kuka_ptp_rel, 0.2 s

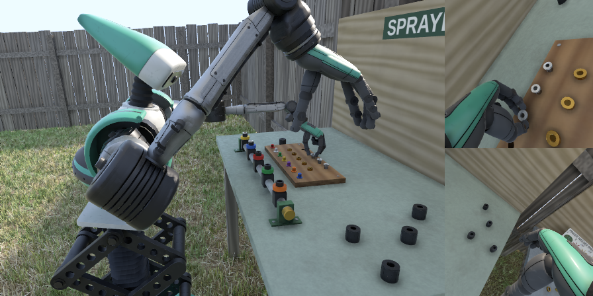R joints 133 80 -75 102 -89 99 -159, 453 -398 356, 1 0 -100, 100 0 1, 96, tips 15 -12 123, 21 106 124, 4 106 125, -13 107 122, -28 104 102. L joints 93 39 -77 48 97 -57 -29, 724 298 44, 1 0 -100, -85 52 -1, 16, tips 15 -29 124, 24 -61 125, 6 -59 126, -10 -40 66, -21 -39 59. Torso joints 179. Base. Camera 217 -890 485, 9 95 -31, 99 -11 -5

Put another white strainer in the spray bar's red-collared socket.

L: PTP_REL {A1 0.61, A2 -0.03, A3 0.17, A4 0.00, A5 -0.18, A6 -0.69, A7 0.25}
L: GRIP(0.1)
L: SET_thumb({thumb_x 0.4, thumb_y -1.9, thumb_z -0.5})
L: SET_ring({ring_x 0.0, ring_y -0.1, ring_z -2.3})
L: SET_little({little_x -0.7, little_y -0.2, little_z -2.3})
